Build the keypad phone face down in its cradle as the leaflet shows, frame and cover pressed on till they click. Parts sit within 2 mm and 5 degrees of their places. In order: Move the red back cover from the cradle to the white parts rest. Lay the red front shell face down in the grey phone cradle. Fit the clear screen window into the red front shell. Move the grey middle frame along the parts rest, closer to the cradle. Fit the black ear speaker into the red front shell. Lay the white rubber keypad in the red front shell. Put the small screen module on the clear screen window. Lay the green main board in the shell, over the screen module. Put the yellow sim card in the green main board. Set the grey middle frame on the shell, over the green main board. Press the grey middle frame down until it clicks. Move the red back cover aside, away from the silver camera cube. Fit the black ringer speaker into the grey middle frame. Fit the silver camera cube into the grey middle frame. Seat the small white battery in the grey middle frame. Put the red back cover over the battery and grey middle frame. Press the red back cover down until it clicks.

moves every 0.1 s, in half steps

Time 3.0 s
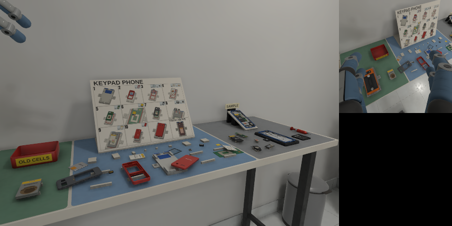C513 R413481350505561579600496496126t518426647i518574647m482574647r482426647e419407214

hold
B500500497
B502500489
B503500477
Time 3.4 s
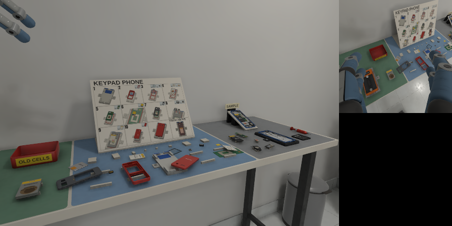C513 R416481351507561579600496494126t518426647i518574647m482574647r482426647e419407214

B505500465
B506500454
B508501445
B510501437
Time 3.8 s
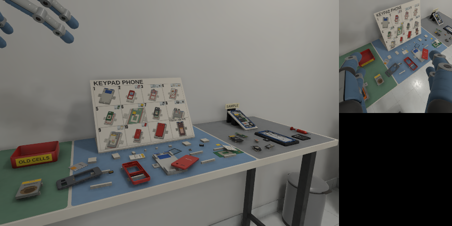C513 R438481356518561578598496481126t518426647i518574647m482574647r482426647e422407219

B511501430
B511502424
B511503421
B512504419
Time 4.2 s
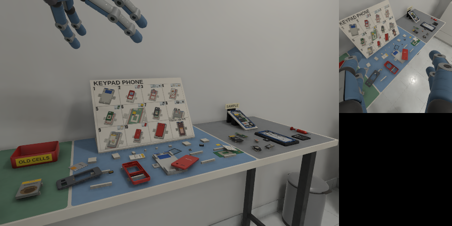C513 R468481357532561573593496462126t518426647i518574647m482574647r482426647e427407227

B512504419
B511505420
B510505423
B509505429
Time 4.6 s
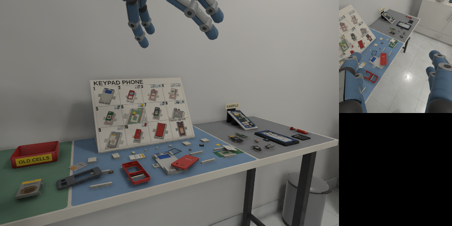C513 R507481349550561562580496440126t518426647i518574647m482574647r482426647e433407233

B508505435
B506505444
B505505453
B504504463
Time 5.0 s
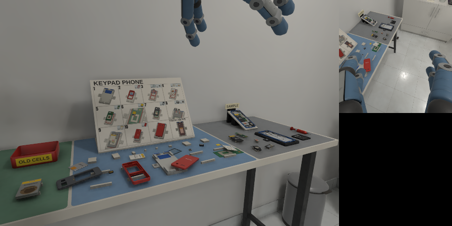C513 R528481339559561553569496428126t518426647i518574647m482574647r482426647e437407237

B503502474
B501501486
hold
hold
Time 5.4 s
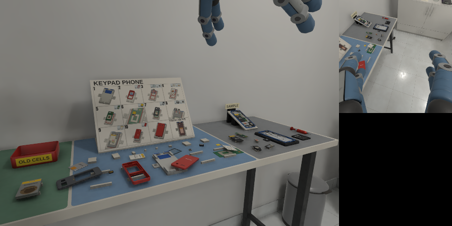C513 R533481336561561551566496425126t518426647i518574647m482574647r482426647e439407237

hold
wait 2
R500502500
R501508503e499510502
R501518503e498522503
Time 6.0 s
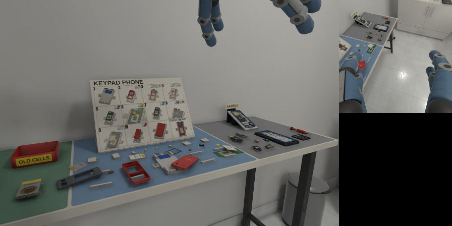C513 R533481336561561551567496425126t518426647i518574647m482574647r482426647e439407238

R501528503e495534504
R500536500e492542505
R501546503e493548507
R501552503e495550508
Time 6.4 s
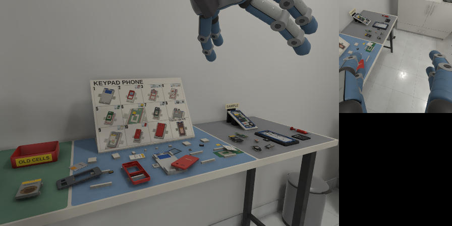C513 R533488337561561551567496425126t518426647i518574647m482574647r482426647e437416239

R500552500e493550507
R501548498e491550506
R501542498e491550504
R500542500e491550504
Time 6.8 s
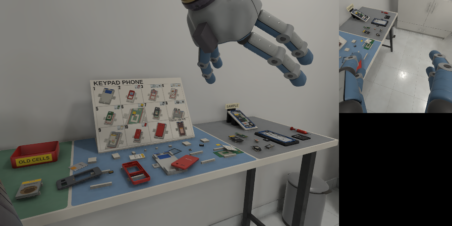C513 R534499337561561551567496426126t518426647i518574647m482574647r482426647e436426240

R500542500e492550502
R500546500e492550505
R500542500e492550502
R500542500e492550502
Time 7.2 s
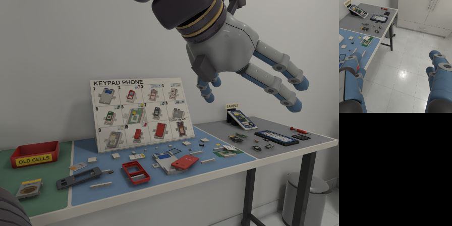C513 R533508337561561551567496426126t518426647i518574647m482574647r482426647e434437241

R499544497e492550502
R499544497e493548503
R500542500e495546504
R500540500e496546502
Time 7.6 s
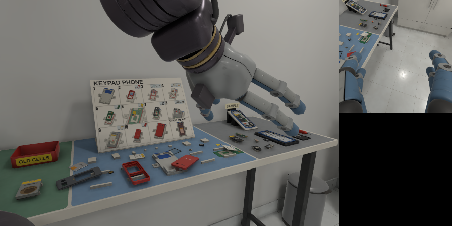C513 R533518337561561551567496426126t518426647i518574647m482574647r482426647e432447242

R500542500e496546502
R501542498e496546502
R501544498e496546502
R500544500e497548501
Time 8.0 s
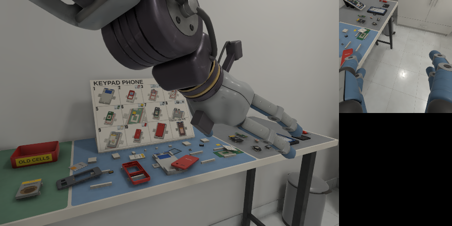C513 R533527336561561551567496426126t518426647i518574647m482574647r482426647e431456243

R500544500e497548501
R500544500e499546502
R500546500e502544501
R500546500e502546501
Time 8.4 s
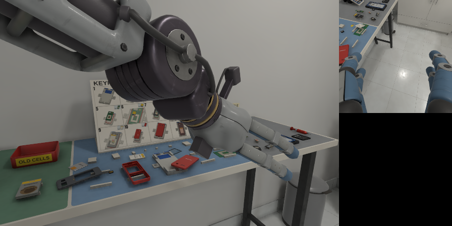C513 R533536337561561551567496426126t518426647i518574647m482574647r482426647e431467243

R500542500e499548497
R498534499e497548493
R499524497e496536495
R499512497e498520496
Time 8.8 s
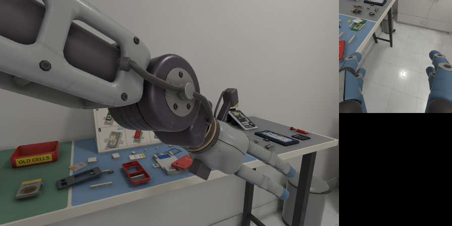C513 R533543336561561551567496426126t518426647i518574647m482574647r482426647e430476242

hold
hold
hold
hold
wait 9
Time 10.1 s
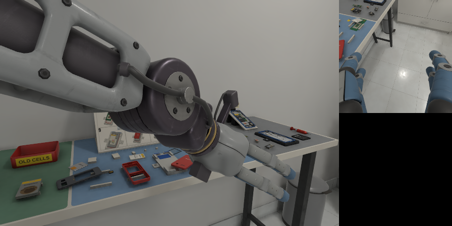C513 R533544336561561551567496426126t518426647i518574647m482574647r482426647e430477242

R499498509499498502500t500503500i500498500m500498500r500503500
R499494521496496502500t500506500i500494500m500494500r500506500
R497488538494492506500t500509500i500491500m500491500r500509500
R495482558492488509500t500510500i500490500m500490500r500510500
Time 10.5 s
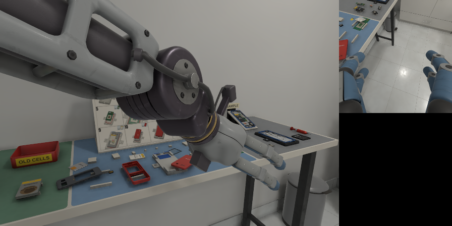C513 R533542342557564552570496429115t518434647i518566647m482566647r482434647e434475243

R488478580488482511500t500509500i500490500m500490500r500510500
R479476595485478512500t500507500i500489500m500489500r500510500
R469476603485476512500t500505500i500489500m500489500r500511500
R462478603485476512500t500505500i500489500m500489500r500511500
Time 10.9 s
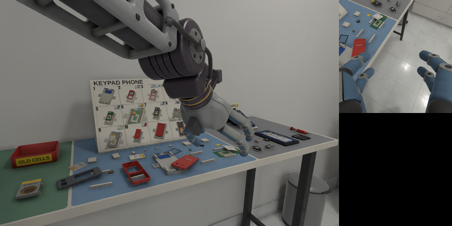C513 R527537362543574552580495440093t518444647i518553647m482553647r482447647e448469251

R454482601485474512500t500506499i500489499m500489499r500511499
R446484598485474512500t500507500i500489495m500489495r500511495
R438486596485474512500t500508500i500489490m500489490r500511490
R434488591485476512500t500509498i500490487m500490487r500510487
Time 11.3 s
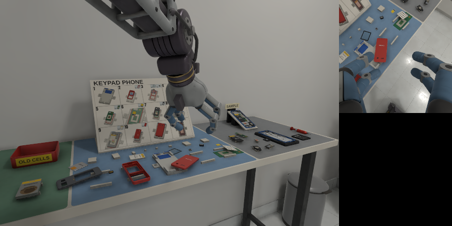C513 R515534382527583549590497457069t518453647i518538640m482538640r482463640e460466264

R436490580486478510500t500509494i500496493m500496493r500504493
R438492570489478510500t500509491i500497494m500497494r500503494
R445496555491482506500t500507491
R456498541492486505500i500499498m500499498r500501498
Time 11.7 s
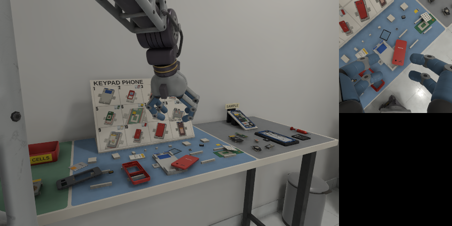C513 R502533396516588545595498470053t518464637i518533632m482533632r482467632e466465277

R470498526495490504500t500503495
R483498516498494503500t500503498i500499500m500499500r500501500
R491498506t500504501i500492498m500492498r500508498
Rt500499501i500501500m500501500r500499500
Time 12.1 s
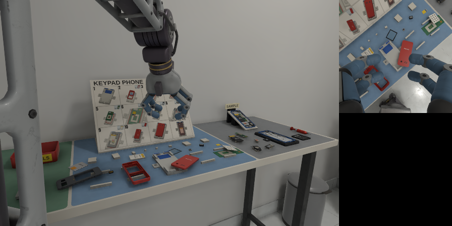C513 R499533398513589544596500473048t518467634i518531632m482531632r482469632e467465281

R500502500t500500499i500499500m500499500r500501500
Rt500500497i500504501m500504501r500496501
hold
hold
R507508504
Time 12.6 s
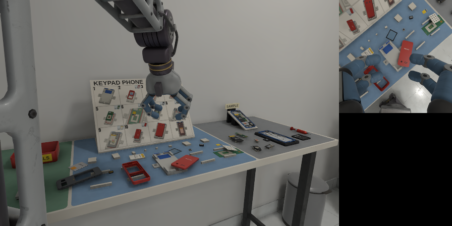C513 R499533399512589544596500473049t518468632i518532632m482532632r482468632e467465281

R514520511
R528538520498504503500
R537554528497510505500
R545568533494516506500
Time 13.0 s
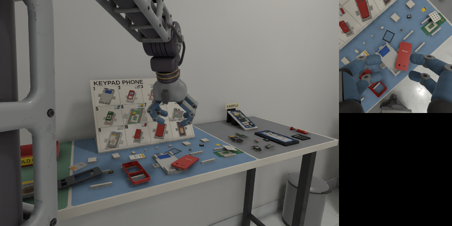C513 R504540402512590542595501470049t518468632i518533632m482533632r482467632e469465287

R548574532494520506500
R546574529493522507500
R539570524491522506500
R526560519492518505500
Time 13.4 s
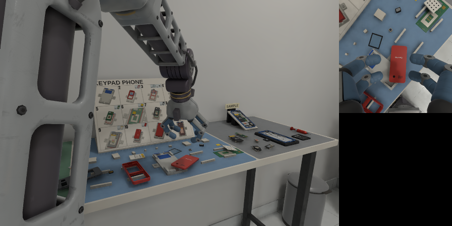C513 R513555408513593535590504456049t518468632i518533632m482533632r482467632e475468302

R517548511496514502500
R508532505
R503522502
R500510500500500500500
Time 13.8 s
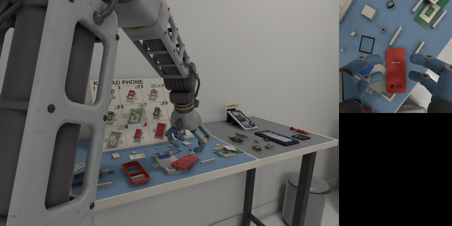C513 R516563410514593533587504450049t518468632i518533632m482533632r482467632e477470307

hold
hold
R500506500501500498500
R500514500504500498500
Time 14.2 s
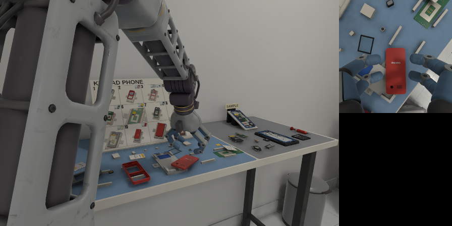C513 R516564410515593533587504450049t518468632i518533632m482533632r482467632e477470307

R498526499504500498500
R497534498
R497534498
R498526496
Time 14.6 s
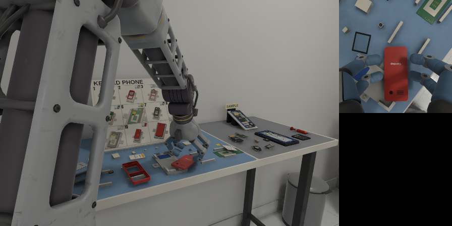C513 R515570410516593534587504450049t518468632i518533632m482533632r482467632e477470308

R498518499
R498512499
hold
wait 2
R502500501t500503499i500497499m500497499r500503499
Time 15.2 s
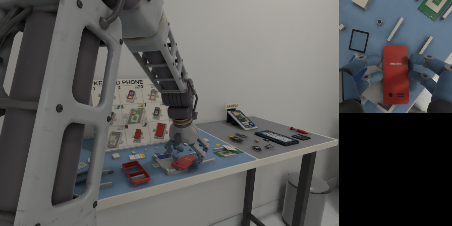C513 R515573409516593534587504450049t518468632i518533632m482533632r482467632e477471309

R501502503t500505499i500495499m500495499r500505499
Rt500504499
R500500500i500497499m500497499r500503499
Rm500497499r500503499
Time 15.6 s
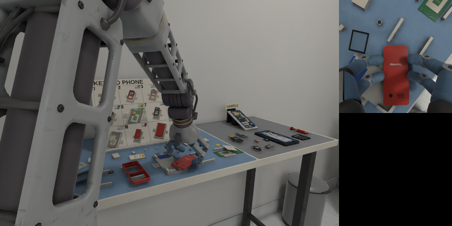C513 R515573410516593534587504450040t518472631i518528631m482530631r482470631e477471309

Rm500496499
Rr500504499
hold
Rm500495498
Rr500505498
Rm500494498
Rr500506498
R500498500m500493498
R500484500r500507498
R500470500m500492497
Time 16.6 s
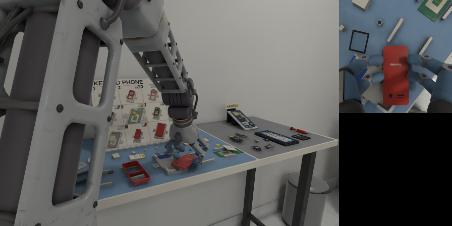C513 R515572410516593534587504450040t518472631i518528630m482530631r482470631e477471309

R502468501r500508497
R504470505501502498500
R513462520501506498500m500491497r500509497
R526454537504510498500
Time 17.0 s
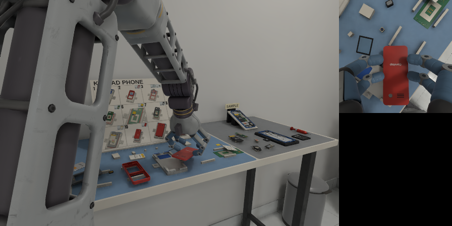C513 R516564411517592535586503449040t518472631i518528630m482530631r482470631e477470307

R547464560508524495500m500490497
R560482577510536492500r500510496
R563510584507540488500m500489496
R558528576506538487500r500511496
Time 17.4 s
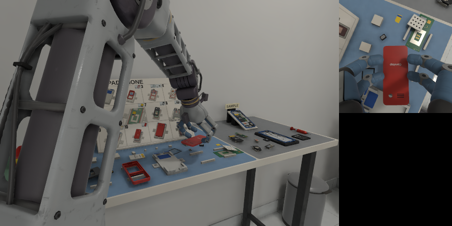C513 R528560425529589534573502431040t518472631i518528630m482530631r482470631e480475319

R541546556505526489500
R524550534503512492500m500488496r500512496
R509542515r500512495
R504528505m500487495
